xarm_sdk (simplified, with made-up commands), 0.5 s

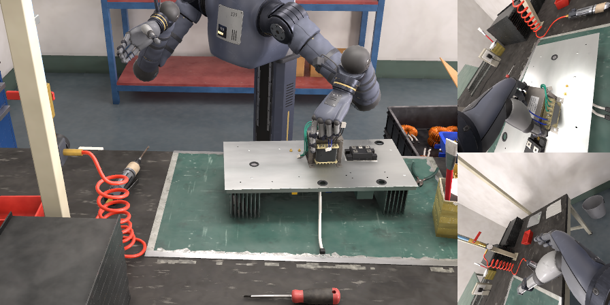R 490 8 302, 53 83 -16, 79 -55 -25, 96, tips 15 -12 123, 21 106 124, 4 106 125, -13 107 122, -28 104 102. L 324 598 161, -6 0 -100, -99 -9 6, 59, tips 13 5 125, 15 -96 126, 6 -44 69, -10 -40 60, -21 -40 55. Camera 1377 1406 887, -57 -65 -50, -74 67 -1
right.set_servo_cartesian([489.9, 8.1, 302.1, -122.8, -72.4, -0.9])
right.set_gripper_position(850)
right.move_thumb(14.9, -12.0, 123.1)
right.move_index(21.1, 105.6, 124.2)
right.move_middle(3.9, 106.3, 125.3)
right.move_ring(-12.6, 106.7, 121.6)
right.move_little(-28.1, 104.3, 102.2)
left.set_servo_cartesian([323.9, 598.4, 161.3, 176.4, 0.1, -84.9])
left.set_gripper_position(527)
left.move_thumb(13.5, 4.5, 124.7)
left.move_index(14.6, -95.6, 126.1)
left.move_middle(6.2, -44.3, 69.3)
left.move_ring(-10.0, -40.3, 60.1)
left.move_little(-21.4, -39.5, 55.2)

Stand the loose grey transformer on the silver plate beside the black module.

right.set_servo_cartesian([490.3, 8.0, 302.3, -122.8, -72.4, -0.9])
left.set_servo_cartesian([323.6, 596.8, 158.1, 175.8, -0.1, -84.4])
left.set_gripper_position(639)
left.move_thumb(15.4, 13.1, 122.9)
left.move_index(15.4, -106.2, 123.3)
left.move_middle(6.2, -43.8, 74.1)
left.move_ring(-10.2, -39.9, 65.2)
left.move_little(-21.4, -38.8, 59.4)
